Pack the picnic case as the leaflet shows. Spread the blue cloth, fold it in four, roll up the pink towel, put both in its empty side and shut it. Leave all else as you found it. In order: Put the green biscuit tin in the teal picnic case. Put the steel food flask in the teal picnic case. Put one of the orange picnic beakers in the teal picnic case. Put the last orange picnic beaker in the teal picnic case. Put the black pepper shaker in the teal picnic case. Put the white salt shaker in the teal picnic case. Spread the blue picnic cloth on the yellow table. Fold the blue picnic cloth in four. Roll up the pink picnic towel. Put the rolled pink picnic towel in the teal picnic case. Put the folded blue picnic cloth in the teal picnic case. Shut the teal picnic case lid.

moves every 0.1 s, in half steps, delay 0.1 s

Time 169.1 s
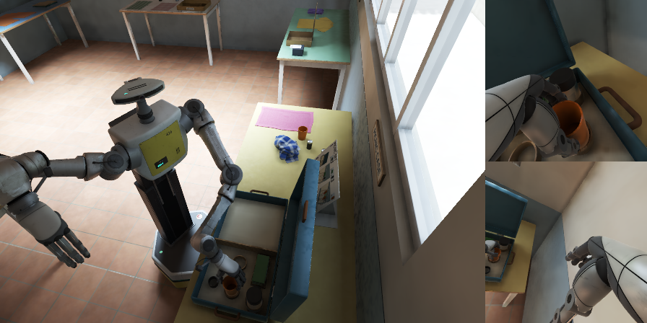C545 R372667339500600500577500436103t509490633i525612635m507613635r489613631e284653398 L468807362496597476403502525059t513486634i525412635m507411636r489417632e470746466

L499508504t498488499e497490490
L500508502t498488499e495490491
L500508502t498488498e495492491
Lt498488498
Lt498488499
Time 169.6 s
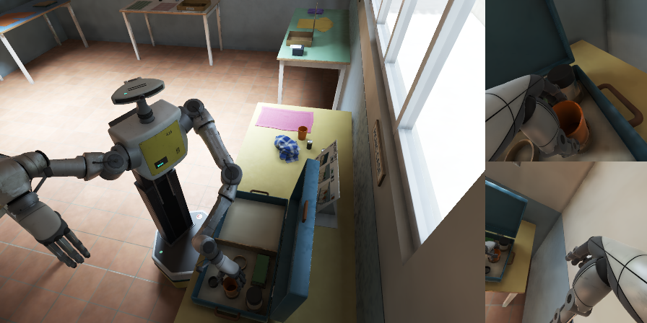C545 R372667339500600500577500436103t509490633i525612635m507613635r489613631e284653398 L468810362496597476403502525059t513486634i525412635m507411636r489417632e471743465

Lt498488499
Lt498488499
Lt498492499i500503500m500506499
L499498504t500498500i500501500m500501500
Lt500501500i500499500m500499500
Lr500499500
Lt500501500i500499500m500499500r500498500
Li500499500m500499500r500498500
Lt499504500i500496500m500496500r500496500
Lt499507500i500493500m500494500r500490500
Lt499508500i500492500m500492500r500486500
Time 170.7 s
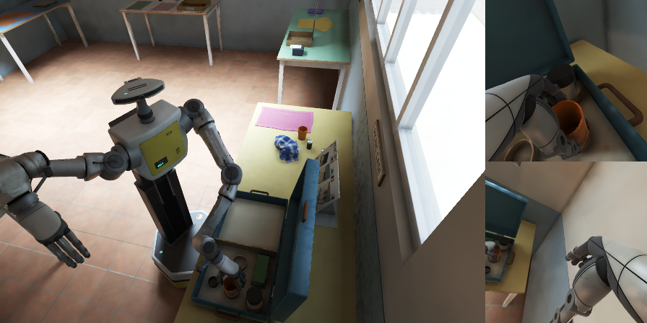C545 R372667339500600500577500436103t509490633i525612635m507613635r489613631e284653398 L468810362496597476403502525065t512489634i525409635m507408636r489414632e471743465

Lm500495500
hold
hold
L499492504
L501476506
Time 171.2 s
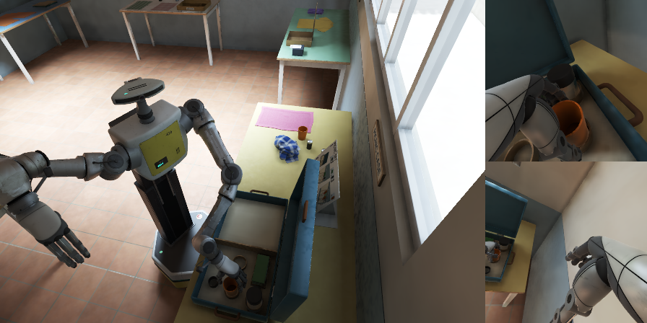C545 R372667339500600500577500436103t509490633i525612635m507613635r489613631e284653398 L468810362496597476403502525080t511497634i525401635m507401636r489400632e471743465

L501458508t500502500i500497500m500498499r500497500
L503436510t499505500i500495500m500496500r500495500
L507428521500496500500t499504500m500496500e532468504
L527438550500488500500e549476525
L545460581500480500500e560494545
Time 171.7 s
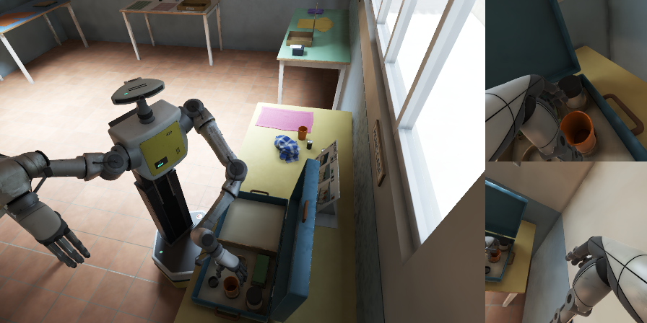C545 R372667339500600500577500436103t509490633i525612635m507613635r489613631e284653398 L469797365496597476403502523089t510502634i525396635m507397636r489396632e477738466

L559482597500476500500e564508561
L562496604502476500500e558516565
L560504603502478500500e553518568
L558508603502478500500e549518571
L558508603502476500500e544518573
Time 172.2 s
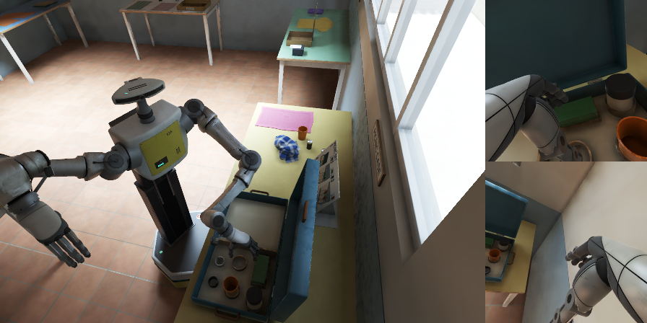C545 R372667339500600500577500436103t509490633i525612635m507613635r489613631e284653398 L484794389501597475400502504089t510502634i525396635m507396636r489396632e493740482

L560506603502476500500e540516576
L558506603500478500500e538514578
L558506603500478502500e535510580
L558506605502476502500e533508581
L558504605502476500500e529506581
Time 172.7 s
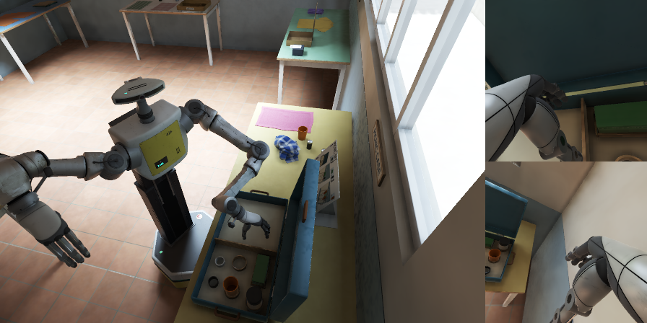C545 R372667339500600500577500436103t509490633i525612635m507613635r489613631e284653398 L499795415505597475401501483089t510502634i525396635m507396636r489396632e504744503

L556504605500476500500e525504584
L556504605500476500500e520502586
L556504607500476500500e518498585
L554502606502476500500e514498585
L554500604500476500500e510494584
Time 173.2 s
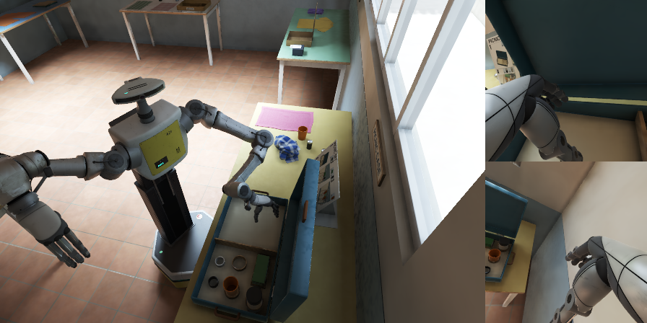C545 R372667339500600500577500436103t509490633i525612635m507613635r489613631e284653398 L514796442510597477407501463089t510502634i525396635m507396636r489396632e510745526

L552502604500476500500e508490584
L550502606500476498500e505488581
L548500606500476500500e502484585
L550498606500474500500e499480583
L550498606502474500500e497478580
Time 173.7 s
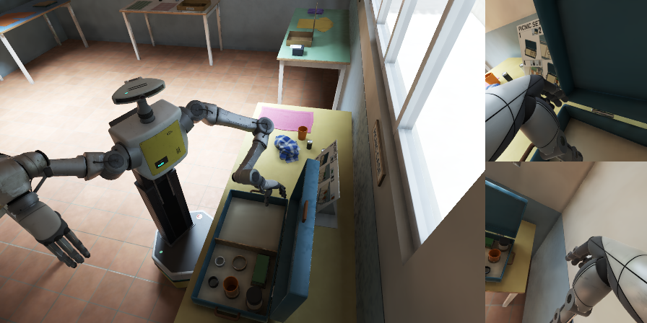C545 R372667339500600500577500436103t509490633i525612635m507613635r489613631e284653398 L525797466514597478416500446089t510502634i525396635m507396636r489396632e512742549

L548498606502474500500e495474578
L548498606502476500500e491472576
L548496606502476498500e490466573
L548496608502476498500e488462571
L546494605502476500500e487462567
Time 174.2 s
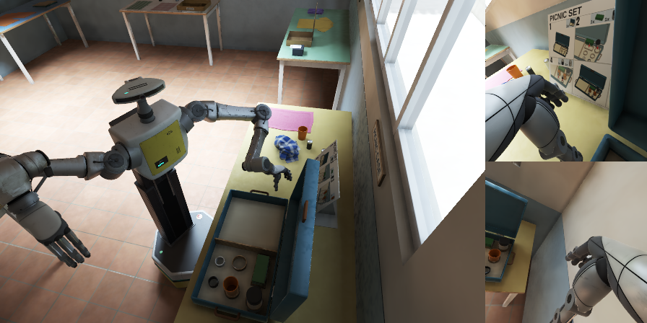C545 R372667339500600500577500436103t509490633i525612635m507613635r489613631e284653398 L539796496519597483431501427089t510502634i525396635m507396636r489396632e510734570

L546494607502476500500e485458563
L546494605500476500500
L544496607500476500500
L542496607502476500500
L542494607502476498500
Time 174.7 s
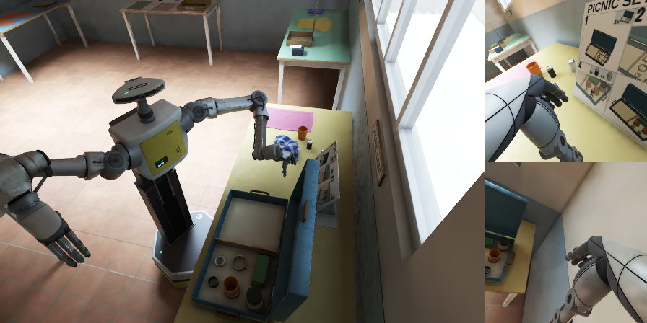C545 R372667339500600500577500436103t509490633i525612635m507613635r489613631e284653398 L551796524521597488449501414089t510502634i525396635m507396636r489396632e505723587

L542494607500476498500e482454540
L542494607500474500500e483452536
L539494608500474500500
L537494608502474500500
L537492610502474498500
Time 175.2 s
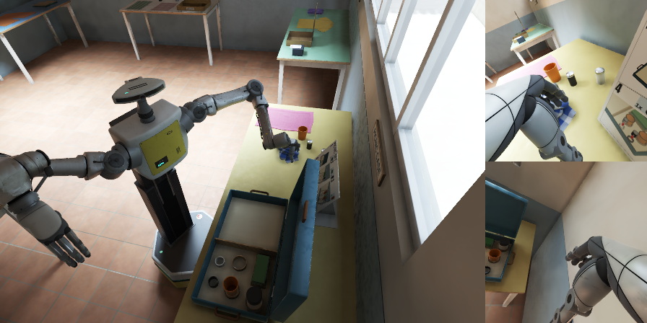C545 R372667339500600500577500436103t509490633i525612635m507613635r489613631e284653397 L562795551523597493469501405089t510502634i525396635m507396636r489396632e500712598

L535492608500474498500
L533494610500474500500
L533492610500474500500
L531490609502476498500
L529490611502476498500e493482509
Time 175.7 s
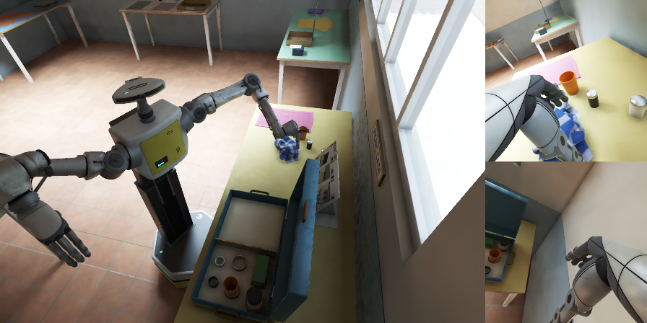C545 R372667339500600500577500436103t509490633i525612635m507613635r489613631e284653397 L572793580524597498492500400089t510502634i525396635m507396636r489396632e496705604

L527490611502476498500e498484502
L527488611502476498500e500494500
L525490611500476498500
L523494610500476498500
L523502608500474498500
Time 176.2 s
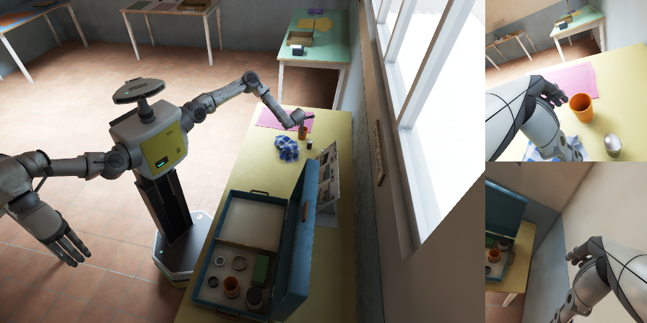C545 R372667339500600500577500436103t509490633i525612635m507613635r489613631e284653397 L579792609525597504513501401089t510502634i525396635m507396636r489396632e494702605

L521512594500476498500
L515522563500484498500
L510526530
L503518506502498498500
L498504500
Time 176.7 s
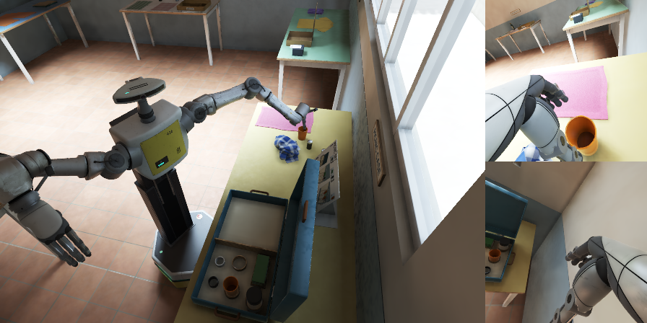C545 R372667339500600500577500436103t509490633i525612635m507613635r489613631e284653397 L584796627525597507527500404089t510502634i525396635m507396636r489396632e496710603

hold
hold
hold
hold
L498498498
L499498496
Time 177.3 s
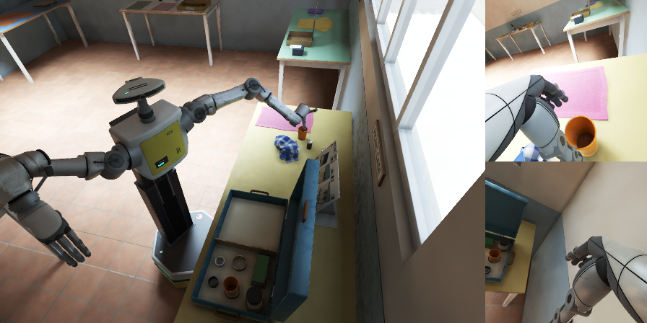C545 R372667339500600500577500436103t509490633i525612635m507613635r489613631e284653397 L584797626525596508527500404089t510502634i525396635m507396636r489396632e497711602

hold
hold
hold
L498508502
L500522502
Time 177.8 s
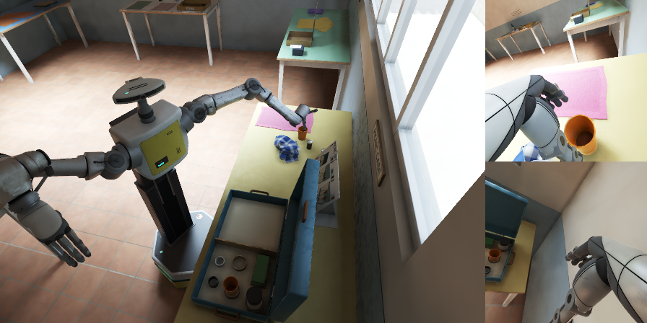C545 R372667339500600500577500436103t509490633i525612635m507613635r489613631e284653397 L584797626525596508527500404089t510502634i525396635m507396636r489396632e497711602

L503538505498500500500
L507546505t500499500i499502500m500501500
L508548503t501496500i499505500m500505500r500504500
L508542503i500505500
L506534503t501496500i500504500m500505500r500504500
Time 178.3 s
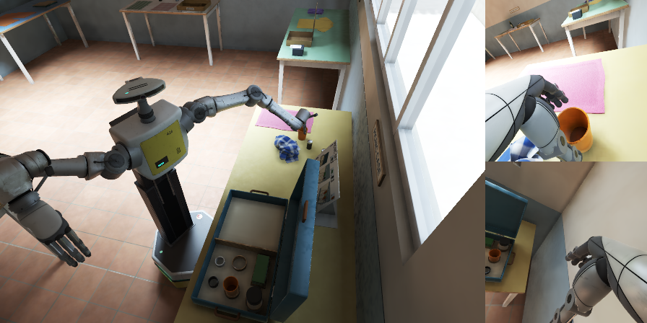C545 R372667339500600500577500436103t509490633i525612635m507613635r489613631e284653397 L585807627525597506527499404086t510500634i525399635m507398636r489397632e498720599

L504524501t500497500m500501500r500504500
L500512500t500492500i500505500m500502499
Lt499500500i500501500m499500500r500501500
Lt500501500i500499500
L498496500t500499500i500502500m500502500r500501500
Lt501494500i500507500m501506500r500505500
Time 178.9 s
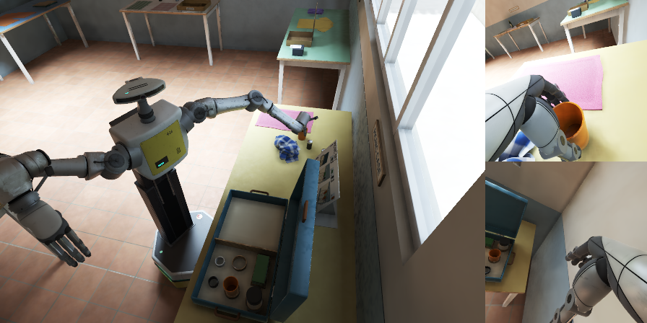C545 R372667339500600500577500436103t509490633i525612635m507613635r489613631e284653397 L587812627525597507527500404076t511495634i525404635m506402635r489402632e499727595

Lt501491500i500510500m500509500r500508500
Lt502490500i500505500m500510500r500510500
Lt501496500i500505500m500505500r500504500
Lt500499500i500501500m500500499r500505500
Lt500495500i500503500m500501500r500504500
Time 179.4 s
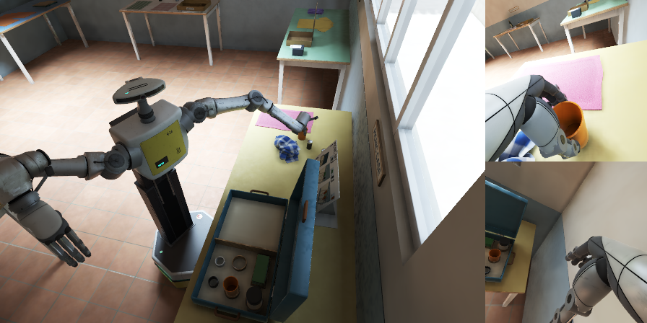C545 R372667339500600500577500436103t509490633i525612635m507613635r489613631e284653397 L587812627525597507527500404060t512488634i525412635m506411636r489412632e500727595

Lt501489499i500505499m500502499
L498496500t501488499i500506500m500503500
L498482500t501488499i499508500m500505500r500501500
L498464502500502500500t500489499r500502500
L499434504500508500500t500489499
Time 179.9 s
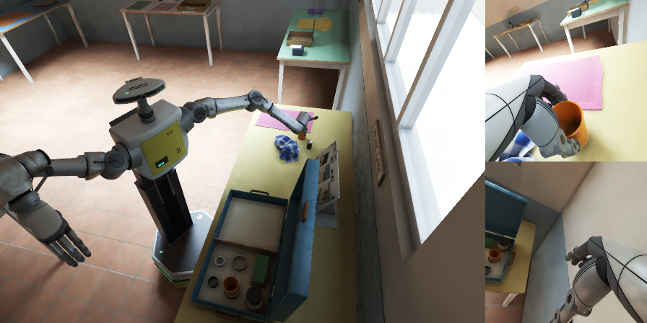C545 R372667339500600500577500436103t509490633i525612635m507613635r489613631e284653397 L587811627525597507527500404059t513486634i525412636m506410636r489416632e499726595

L502412500500514500500t500489499m500505499e489426533
L496406471500522500500t500488499e485410536
L487422438500528500500t500488499e481412534
L475452408500528500500t500488499e483430522
L469478393498526502500t500488499
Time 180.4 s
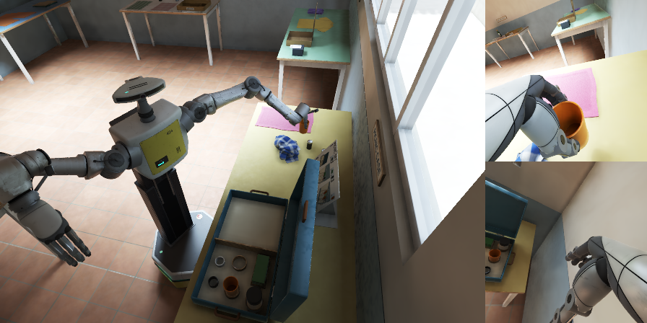C545 R372667340500600500577500436103t509490633i525612635m507613635r489613631e284653397 L587793622526596504513500401059t512487634i525413636m506411636r489417632e496707604

L465496388498526502500t500488499
L463504390498526502500t500488499
L459504389498526500500t500488499
L457502389498526500500t500488499
L457502389498526502500t500488499
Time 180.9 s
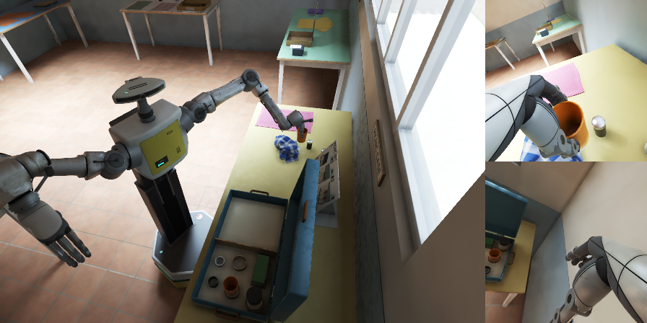C545 R372667339500600500577500436103t509490633i525612635m507613635r489613631e284653397 L579791596526597498492500400059t512487634i525413636m506411636r489417632e494699606

L457502389498526502500t500488499
L457500389498526500500t500488499
L455498391500526500500t500488499
L454498393500526500500t500488499
L454498395498526502500t500488499e519524480
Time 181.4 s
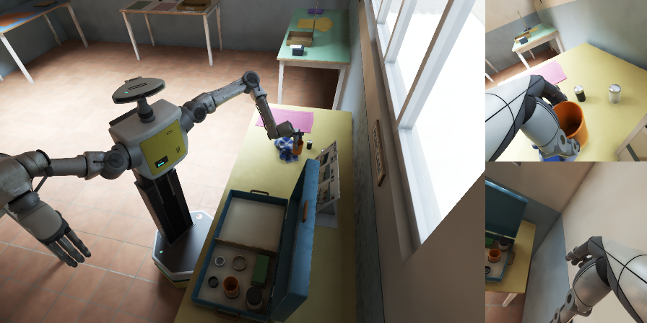C545 R372667339500600500577500436103t509490633i525612635m507613635r489613631e284653397 L567791565525597492467501405059t512487634i525413636m506411636r489417632e495702605

Re502500498 L452498394498528502500t500488499
L452494394498528500500t500488499
L450494394498526500500t500488499
L450496396500526502500t500488499
L450494396500526502500t500488499
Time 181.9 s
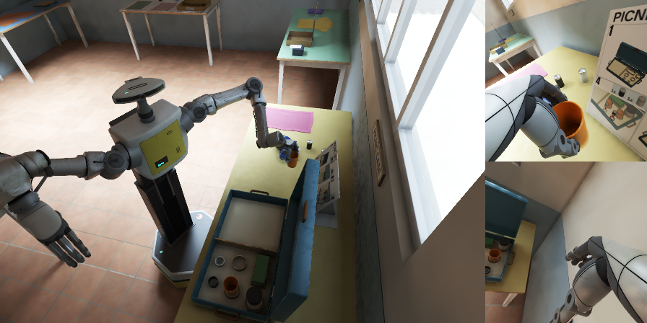C545 R372667339500600500577500436103t509490633i525612635m507613635r489613631e284653398 L555790537522597486446500416059t512487634i525413636m506411636r489417632e499710599

L450494396498526500500t500488499
L448496396498526500500t500488499e526544447
L448496396500528500500t500488499
L448494396500528500500t500488499
L448494398498526502500t500488499
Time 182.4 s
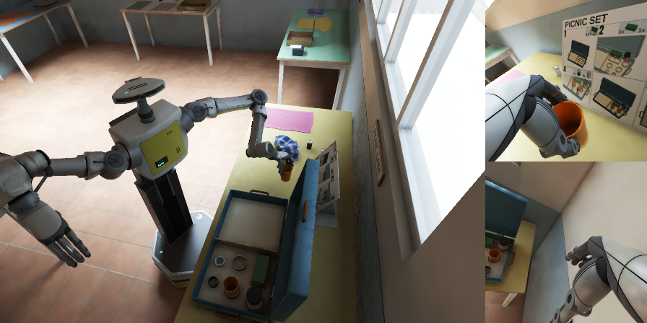C545 R372667339500600500577500436103t509490633i525612635m507613635r489613631e284653398 L543789509518597482428500431059t512487634i525413636m506411636r489417632e506723586

L448496398498526502500t500488499e520542428
L447498400500528500500t500488499e521534424
L445498399500528500500t500488499
L445498399498526500500t500488499
L446498397498526502500t500488499e510534415
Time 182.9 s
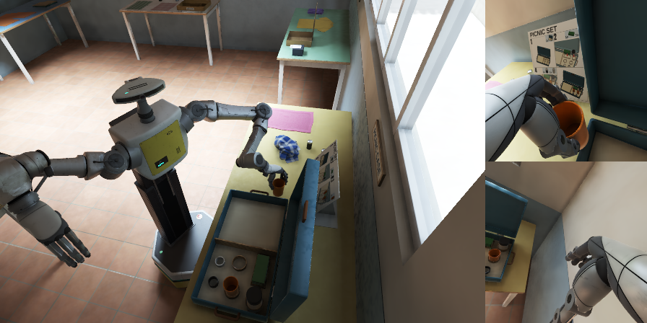C545 R372667339500600500577500436103t509490633i525612635m507613635r489613631e284653398 L531789485513597479414500449059t512487634i525413636m506411636r489417632e511734568

L445500399500526502500t500488499e508526412
L443500399498526500500t500488499e505522410
L443500401498526500500t500488499e501518409
L441502403498526500500t500488499e496518411
L443502403500526500500t500488499e492516410
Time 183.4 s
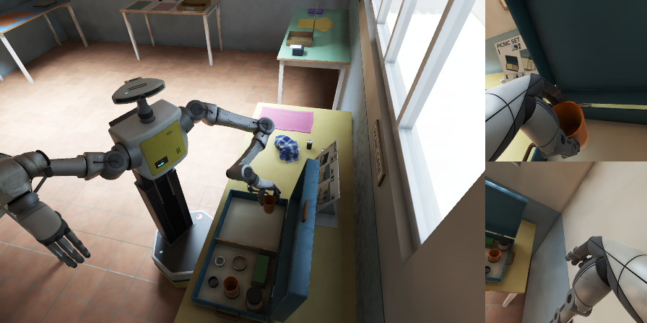C545 R372667339500600500577500436103t509490633i525612635m507613635r489613631e284653398 L516789458508597476405500470059t512487634i525413636m506411636r489417632e513741544

L441502403500524502500t500488499e488512410
L441500403498524502500t500488499e484508409
L439498403498524500500t500488499e482506411
L441500405498524500500t500488499e478504412
L439500405498524500500t500488499e474500412
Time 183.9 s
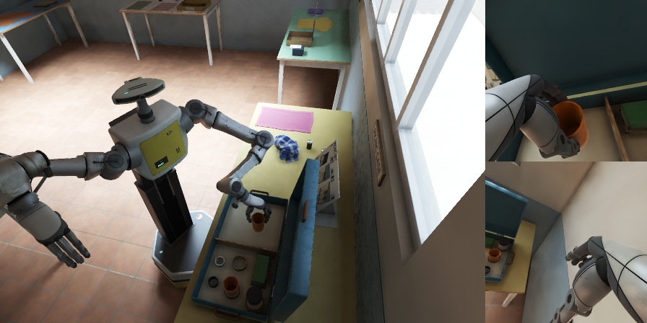C545 R372667339500600500577500436103t509490633i525612635m507613635r489613631e284653398 L501790431502597475400500491059t512487634i525413636m506411636r489417632e510744521

L439502405498522500500t500488499e471498415
L438510407498524502500t500488499e465500416
L440518409498524502500t500488499e462502424
L445532418498522500500t500488499e461506434
L453540431498520500500t500488499e463512448
